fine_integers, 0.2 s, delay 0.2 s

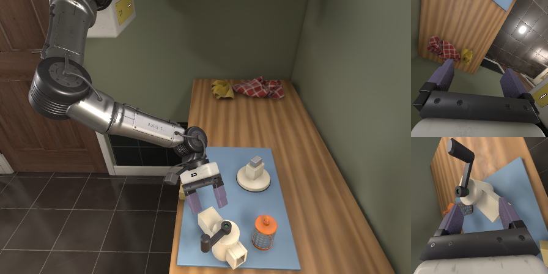R 413 -637 122, 31 -68 -67, -83 16 -54, 72. L 495 2 560, -2 -15 -99, -96 -28 7, 94. Camera 412 -1063 679, -1 79 -61, 100 2 0
41335,-63677,12209,15346,-22891,12096,7155,49528,155,55963,24036,-17975,1112,9400

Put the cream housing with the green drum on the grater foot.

40805,-62718,10925,20680,-14669,11648,7155,49510,135,55948,24029,-17975,1114,9400
